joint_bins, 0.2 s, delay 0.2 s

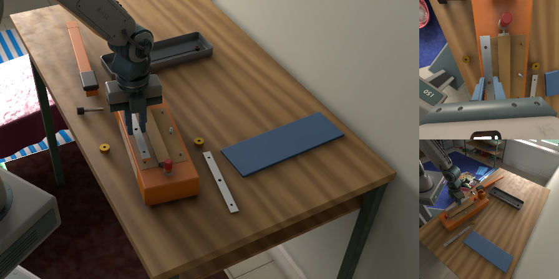R joints 54 16 32 129 -14 38 -62, 392 -171 97, 0 1 -100, 76 -65 0, 17. Torso joints 450. Base. Camera -327 -757 909, 64 36 -68, 52 -86 4

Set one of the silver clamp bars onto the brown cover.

128 128 128 128 128 128 128 0 128 128 128 128
